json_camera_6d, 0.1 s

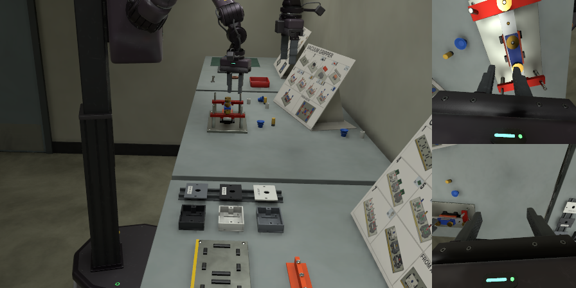R 226 -270 1372, -2 93 36, 14 36 -92, 79. L 73 -209 1692, -1 93 36, -93 -14 33, 31. Base. Camera 1390, 2 -93 -36
{"right": {"position": [0.226, -0.270, 1.372], "rotation": [0.990, -0.033, 0.140, 0.143, 0.356, -0.924], "gripper": 0.079}, "left": {"position": [0.073, -0.209, 1.692], "rotation": [-0.359, 0.329, -0.873, -0.933, -0.140, 0.330], "gripper": 0.031}, "base": [0.000, 0.000, 0.000]}

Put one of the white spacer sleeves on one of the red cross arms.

{"right": {"position": [0.225, -0.270, 1.372], "rotation": [0.990, -0.033, 0.140, 0.143, 0.356, -0.924], "gripper": 0.079}, "left": {"position": [0.089, -0.228, 1.739], "rotation": [-0.226, 0.346, -0.911, -0.974, -0.095, 0.205], "gripper": 0.031}, "base": [0.000, 0.000, 0.000]}
